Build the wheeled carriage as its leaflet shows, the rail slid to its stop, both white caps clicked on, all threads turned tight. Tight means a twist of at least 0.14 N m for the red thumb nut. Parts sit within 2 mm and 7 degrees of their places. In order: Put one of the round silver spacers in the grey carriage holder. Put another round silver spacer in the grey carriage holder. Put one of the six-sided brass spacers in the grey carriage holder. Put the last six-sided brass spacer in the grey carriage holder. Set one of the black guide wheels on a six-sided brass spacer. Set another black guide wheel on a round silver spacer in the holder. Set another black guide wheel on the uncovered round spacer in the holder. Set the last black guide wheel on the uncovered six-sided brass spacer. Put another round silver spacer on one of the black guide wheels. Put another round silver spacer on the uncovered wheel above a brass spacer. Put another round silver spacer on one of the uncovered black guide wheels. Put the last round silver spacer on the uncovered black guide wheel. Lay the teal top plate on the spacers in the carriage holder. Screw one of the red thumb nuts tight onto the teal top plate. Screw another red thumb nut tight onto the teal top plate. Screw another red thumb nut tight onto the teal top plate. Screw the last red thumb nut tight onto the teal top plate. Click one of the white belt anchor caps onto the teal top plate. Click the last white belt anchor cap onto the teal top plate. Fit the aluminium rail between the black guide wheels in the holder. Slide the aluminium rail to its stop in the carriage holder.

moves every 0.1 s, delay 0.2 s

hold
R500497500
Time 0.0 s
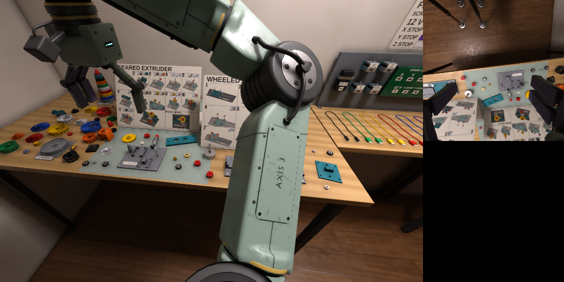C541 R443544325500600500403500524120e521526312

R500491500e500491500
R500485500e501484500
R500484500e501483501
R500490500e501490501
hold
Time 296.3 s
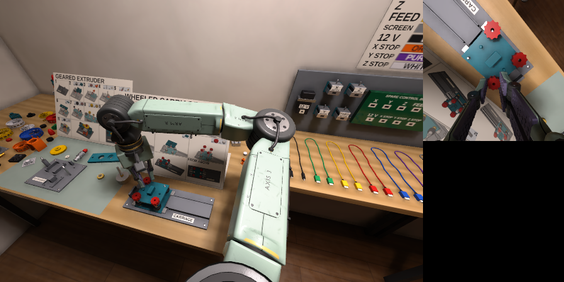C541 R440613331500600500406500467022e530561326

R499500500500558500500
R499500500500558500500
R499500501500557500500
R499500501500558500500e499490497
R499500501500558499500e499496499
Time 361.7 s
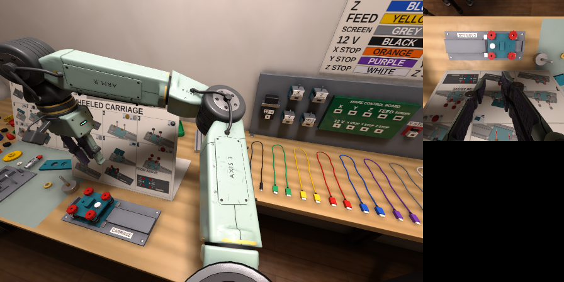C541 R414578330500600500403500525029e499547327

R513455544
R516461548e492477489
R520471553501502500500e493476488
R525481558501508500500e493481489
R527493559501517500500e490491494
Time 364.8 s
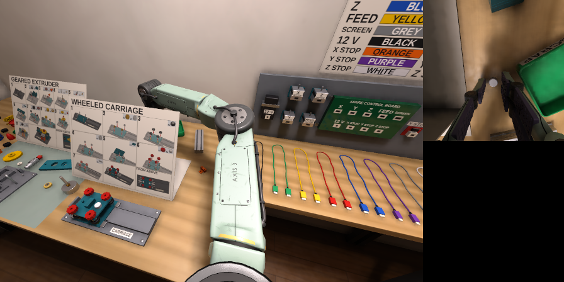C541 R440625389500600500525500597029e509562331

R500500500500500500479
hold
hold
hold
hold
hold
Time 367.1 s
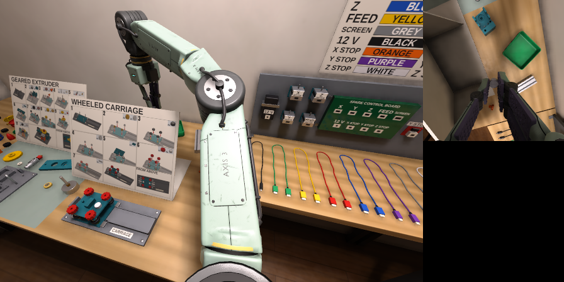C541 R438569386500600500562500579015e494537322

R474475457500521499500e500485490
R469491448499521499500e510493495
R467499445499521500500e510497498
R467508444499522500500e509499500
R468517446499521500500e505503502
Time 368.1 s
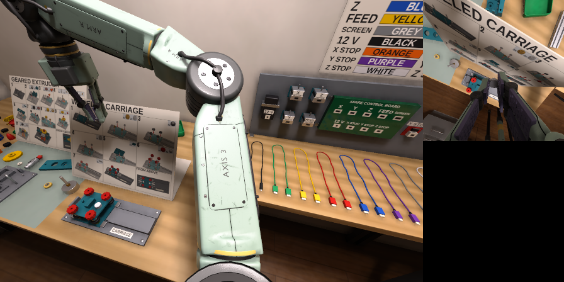C541 R412565341500600501599499516015e494534321

R477550461499517500500e490513506
R477550461499516501500e486523510
R478551463500514501500e482529511
R482549470500511501500
R487546478500509500500
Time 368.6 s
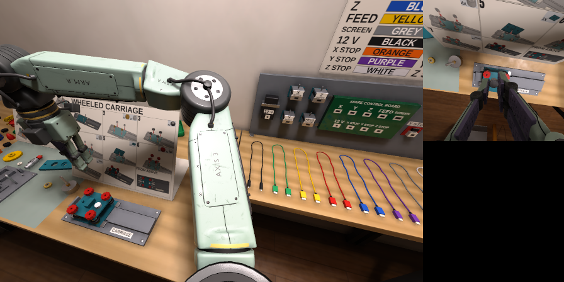C541 R400591321500600500599500486015e488546326

R493536488
R497526494499502500500
R500512499
R500504500
hold
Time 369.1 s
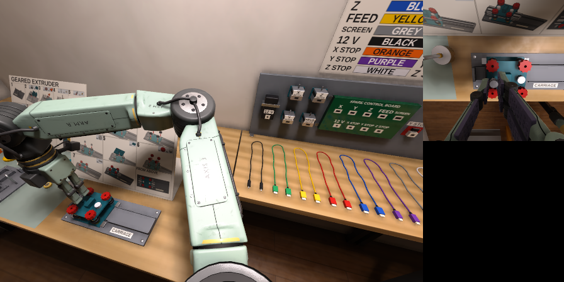C541 R395609312500600500597500475015e484552327

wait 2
R500500500
R500502499
R500504499
R500505500
R500505500
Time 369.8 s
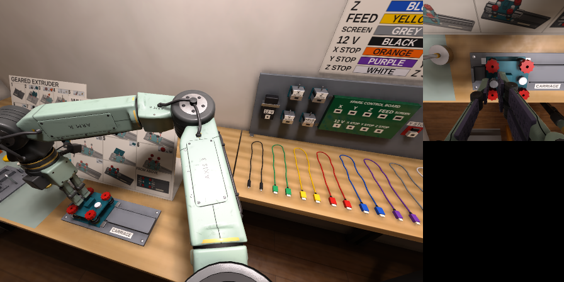C541 R395610312500600500597500475015e484552328

R500505500
R500506500
R500505500
R500505500
R500506500
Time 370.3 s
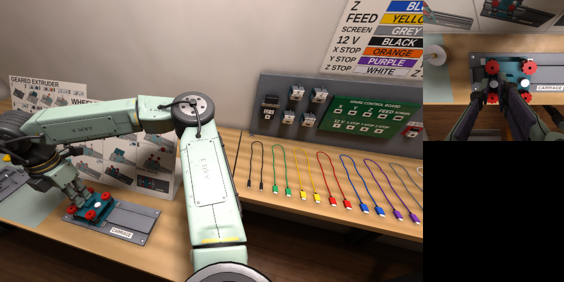C541 R395613312500600500597500475015e484553328

R500508500
R500509500500500500500
R500510500
hold
hold
R500504500
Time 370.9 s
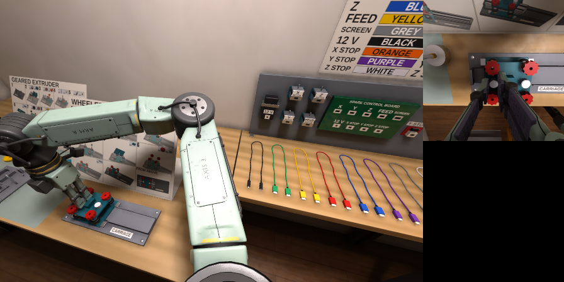C541 R395614313500600500597500475015e484553328

R500500500
R500499500
hold
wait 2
R500499500500500500510
R500499500500500500505
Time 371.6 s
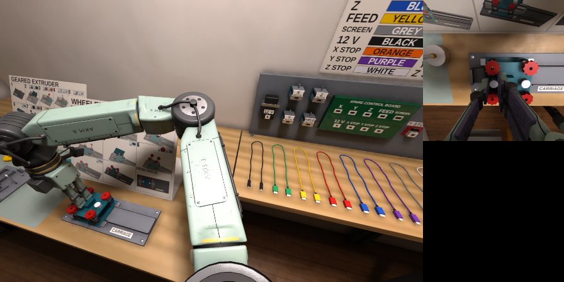C541 R395613312500600500597500475015e484553328

hold
hold
hold
hold
hold
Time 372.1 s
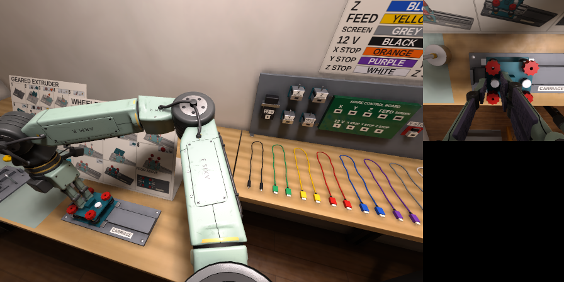C541 R395613312500600500597500475024e484553328

hold
R500499500
R500492500
R501483501500500500534
R506470505
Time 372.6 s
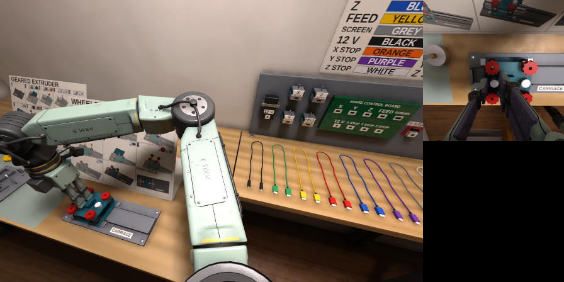C541 R395612312500600500597500475020e484552328

R513460511
R523454519500499500500e522485497
R532455526500498500500
R537456531500497500500
R538457532500497499500
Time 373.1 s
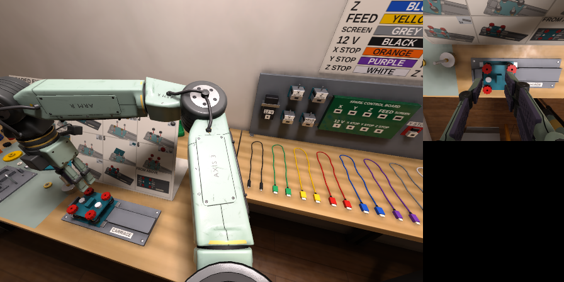C541 R404592319499600500597501477051e493545326

R538457532500497499500
R539458532500497499500
R539459532500497500500
R539459532500497500500
R540463533500497499500e517493494
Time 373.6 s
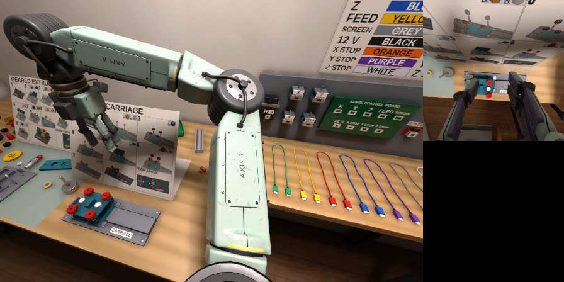C541 R424570336499600500598501482054e508539323

R542468535500496499500
R545476538500496499500
R547484539501497500500e520494492
R548492540501497500500e521494491
R551497542501496499500e520496492
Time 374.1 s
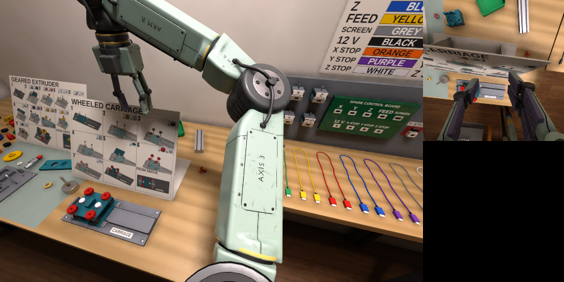C541 R446555354499600499599501489054e518536319

R551500542500496499500e516498494
R550504541500497499500e513500496
R545516538501497500500e515508500
R538532532501496500500e519517502
R527549523
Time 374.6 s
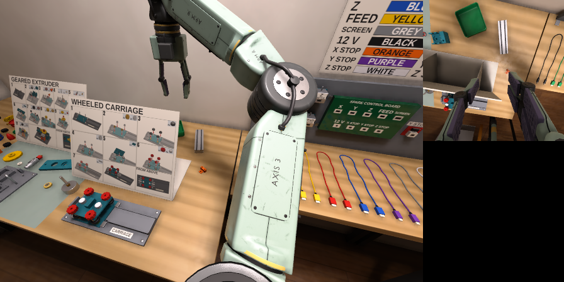C541 R471556375500600499600500495054e527536317

R516559515501497499500
R509563508501497500500
R506564505500497500500
R504566503500498500500
R501563502500498500500
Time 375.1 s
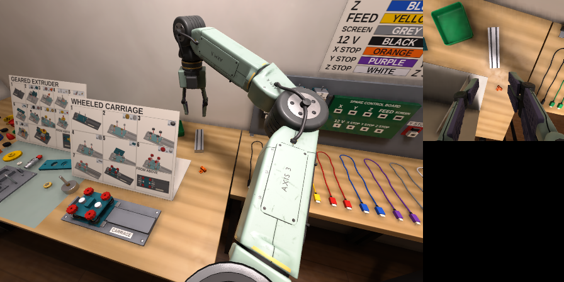C541 R480585383500600500600500501054e538550319

R500559500500498500500
R500553500500498500500
R500539500
R500526500
R500511500
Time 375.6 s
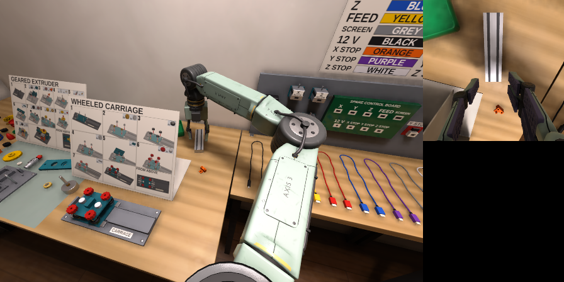C541 R480614383500600499600500504054e544564320

hold
R500500500
hold
R500501500
R500508500
R499515500
R499520500e502514501
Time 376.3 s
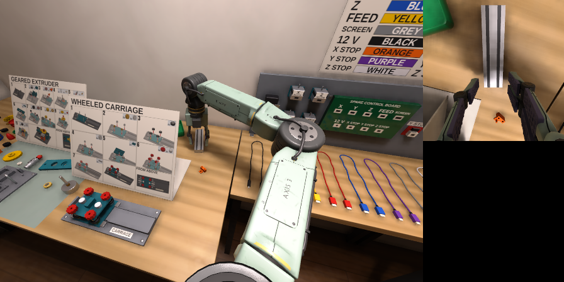C541 R480617383500600500600500504054e544566320

R499518501
R500511500
R500504500
hold
R500500500500500500474
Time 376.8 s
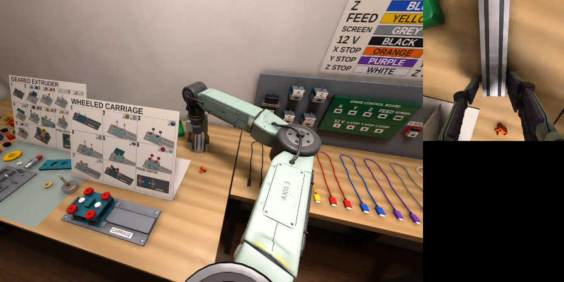C541 R480625383500600500600500504054e545570321

hold
hold
hold
hold
hold
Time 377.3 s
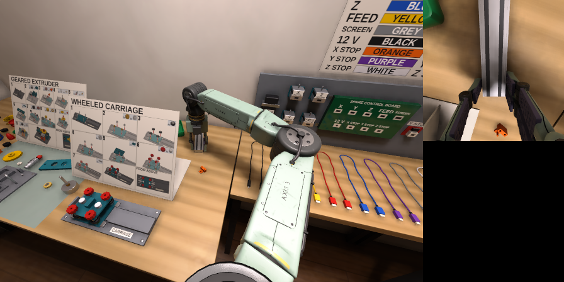C541 R480625383500600500600500504039e545570321

hold
hold
R500493500
R500485500
R500473501501498500500
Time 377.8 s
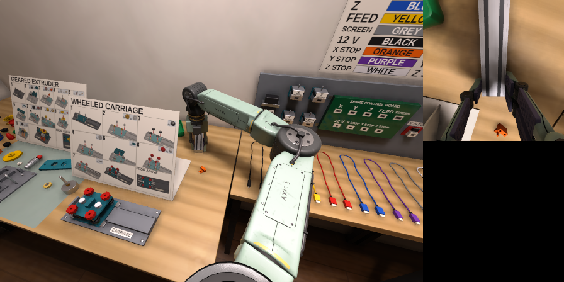C541 R480625383500600500600500504039e545570321

R500462500501496500500
R500450500500490500500
R500440499500482500500
R499438499500476500500
R499438498500473500500
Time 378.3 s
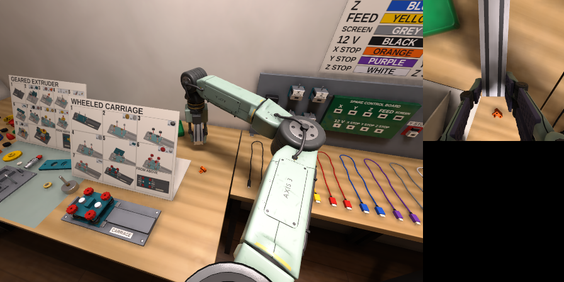C541 R480606383500600500599500514039e542560320

R499441498500471500500
R499445497501471500500
R498446496501471500500
R497448494500471500500
R495448491500471500500e482473495
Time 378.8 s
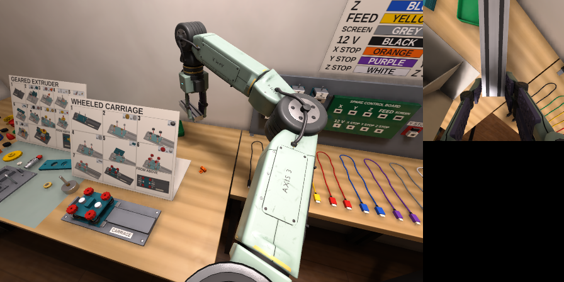C541 R480576382500600500581500559039e535546319

R492449484500471500500e485465488
R486464468501472500500e499471484
R478482452500474500500
R474495443500479500500
R472499439499486500500
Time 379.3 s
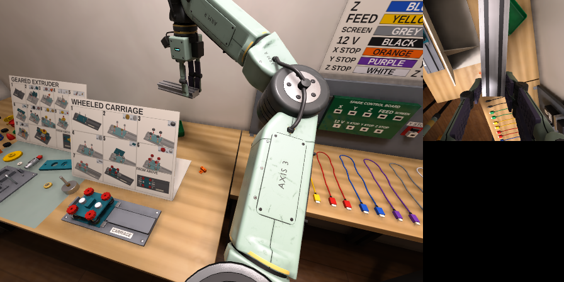C541 R475553372500600501541499591039e532534313

R472501438499493500500
R472506439
R476523447
R480541456
R484554465
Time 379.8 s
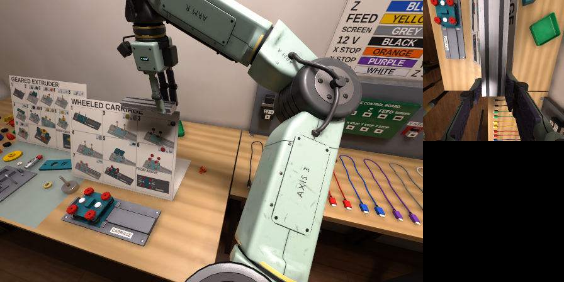C541 R461554341501600501524499597039e537531309

R487559471
R489560475
R490559478e505527513
R492551482e502533517
R494541487e501529514
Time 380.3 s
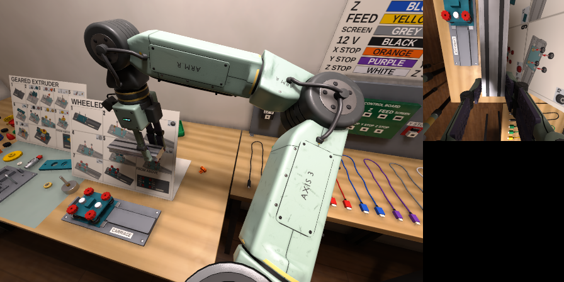C541 R454583325501600500524499597039e541540313

R496529492
R498520496
R499510498
hold
hold
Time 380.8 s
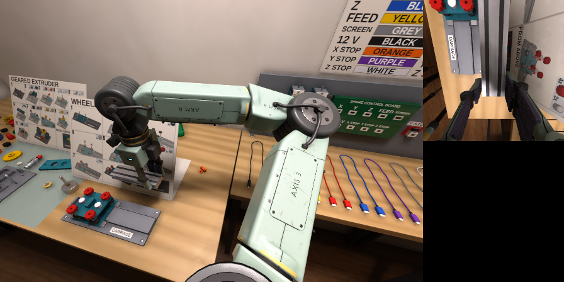C541 R451600320500600500524500597039e541549317

B499500500
B490500500
B475499500
B460498501
B452498501
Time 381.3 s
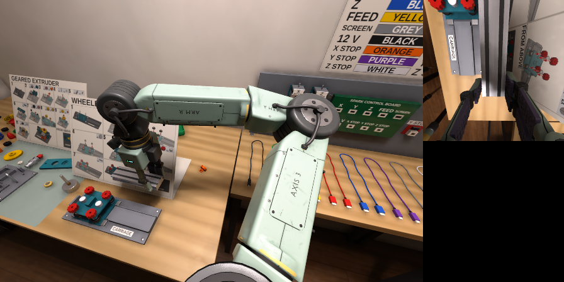C541 R451600319500600499525501597039e541549316

B454498501
B469499500
B487499500
hold
hold
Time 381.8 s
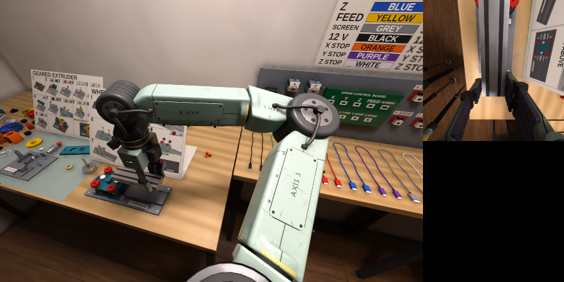C541 R451600320500600501524499597039e541549317

hold
hold
hold
R500501500
R500508500
R501518501
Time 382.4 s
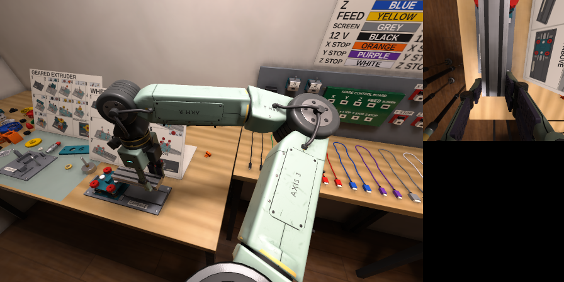C541 R451600320500600500524500597039e541549317

R501532502
R501540502
R501537500
R501527500
R500513500
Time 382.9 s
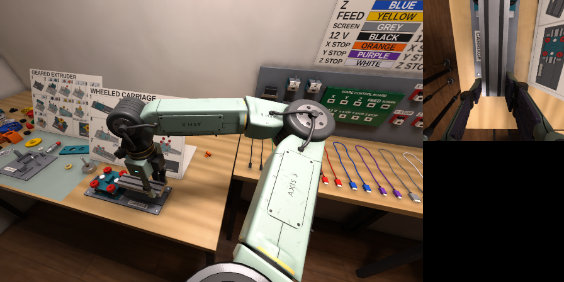C541 R452614320500600500525500597039e542555319

R500504500
hold
hold
hold
hold
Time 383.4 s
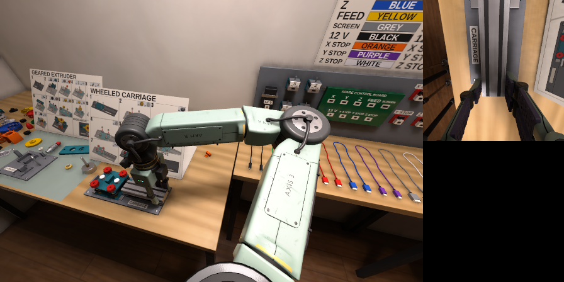C541 R452619320500600500524500597039e542557319

hold
R500499501
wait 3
R500500500
R500501500
R500502500
R500503500
R500504500
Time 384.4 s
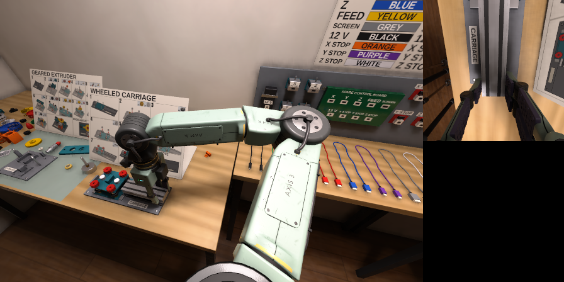C541 R452619321500600500524500597039e542557319

R500504500
R500503500
hold
hold
R497501501
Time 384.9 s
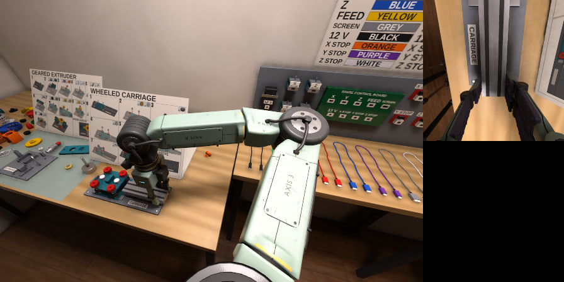C541 R452621321500600500524500597039e542558319

R492501502
R487501503
R483501504
R481501505
R481501505
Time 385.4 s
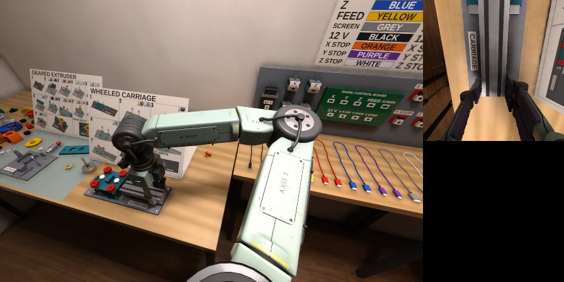C541 R447621322501600500524500597039e537557322

R481501505
R480501505
R480501505
R480501505
R480501505
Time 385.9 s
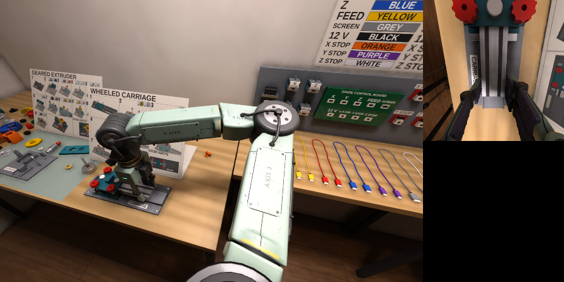C541 R438621324501600500525500597039e527557326

R480501506
R480501506
R482501505
R485501503
R489501503
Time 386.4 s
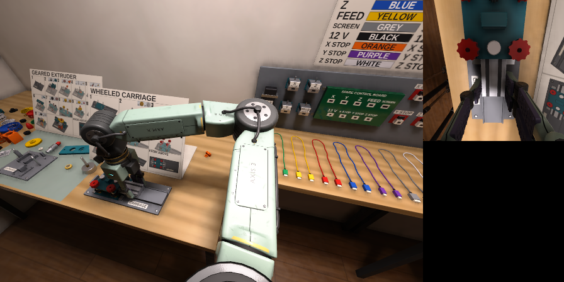C541 R428621327501600500524500597039e518557329

hold
R498501501
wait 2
R500501500500500501510
R499501500500500501508
hold
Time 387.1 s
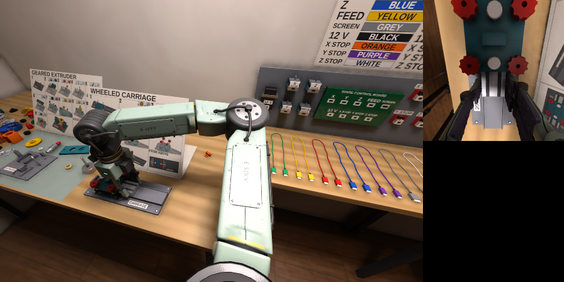C541 R425621328501600500525500597039e515557329

hold
hold
hold
R504500499
R512500497
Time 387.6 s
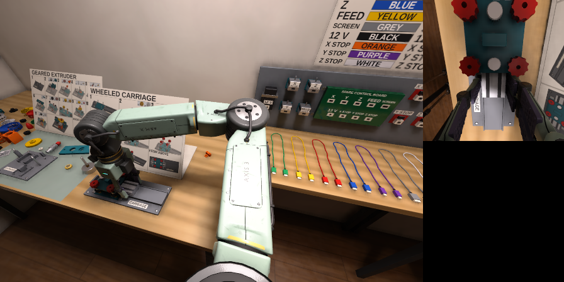C541 R424621328500600500525500597047e515557329

R519500495
R523500494
R521500495
R517500496
R510500498
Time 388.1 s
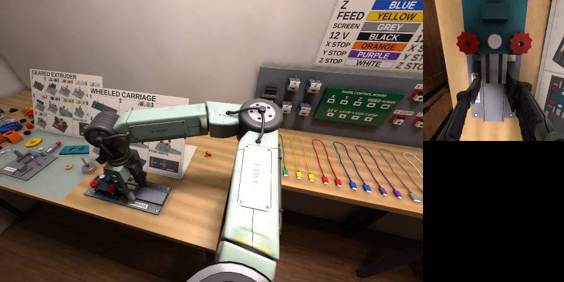C541 R433621325500600500525500597047e524557327

hold
hold
R500500500500500499471
hold
hold
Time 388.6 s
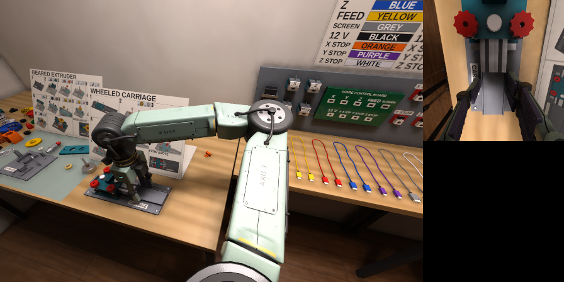C541 R436621325500600500525500597046e526557326

hold
hold
hold
hold
hold
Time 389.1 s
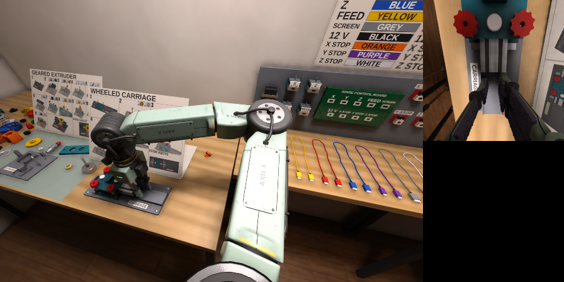C541 R436621325500600500525500597018e526557326

R498500500
R496500501
R495500501
R495500501
R495500501e497506503
R495500501e497506503
R495500501e495502502
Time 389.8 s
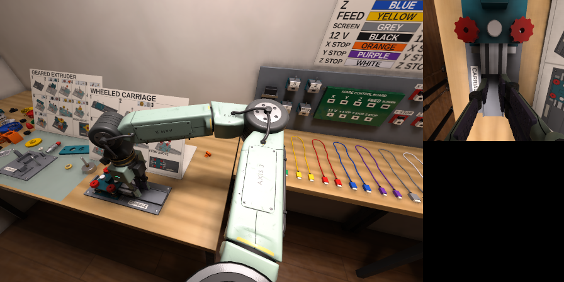C541 R434621325501600500525500597018e524557327

R496500501e496499501
R495500501e496499501
R495500501
R495500501
R495500502
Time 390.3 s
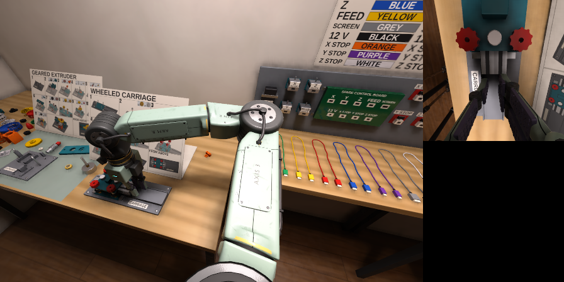C541 R431621326500600500525500597018e521558328

hold
R498500501
R498500501500500501500
hold
hold
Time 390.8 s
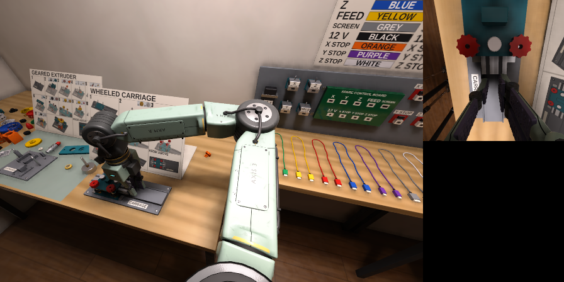C541 R430621326501600500525500597018e520558328

R503497499
R507491498500500500540
R508478498500500500540
R505465499500500500540
R497454501500500500540
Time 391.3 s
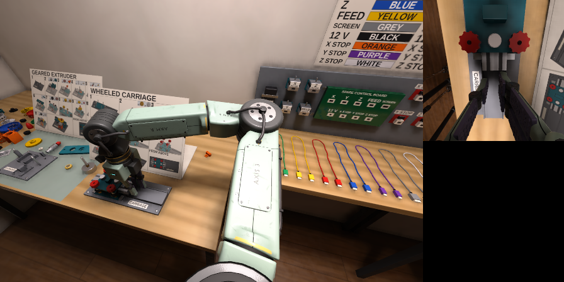C541 R432617326500600500525500597024e523556327

R489448503500500500539
R480447505
R474449506
R473456507
R476463506
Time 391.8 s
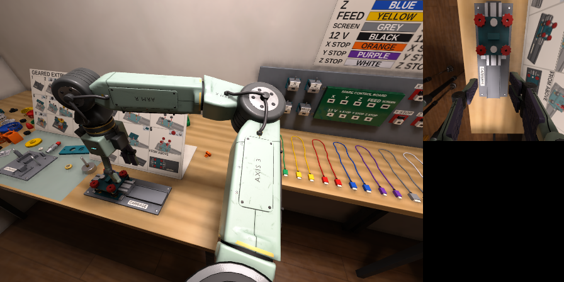C541 R426591327500600500525500597067e515544324

R482473505
R489483503
R495492502
hold
hold
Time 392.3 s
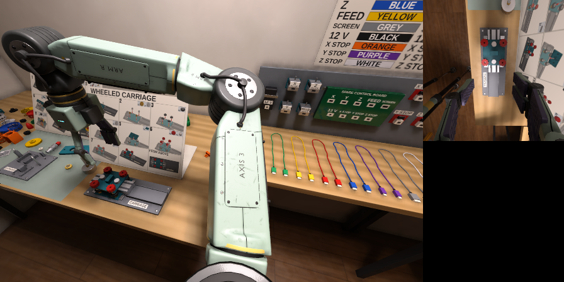C541 R418578329500600500525500597071e505539323

hold
hold
hold
hold
hold
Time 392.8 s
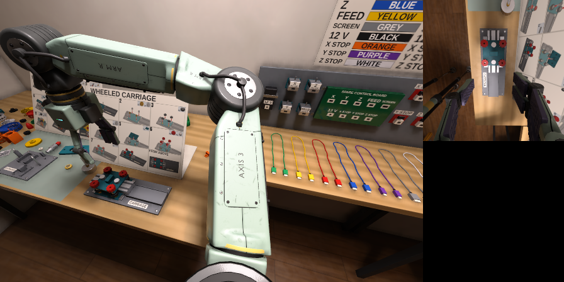C541 R418578330500600500525500597071e505539323

hold
hold
hold
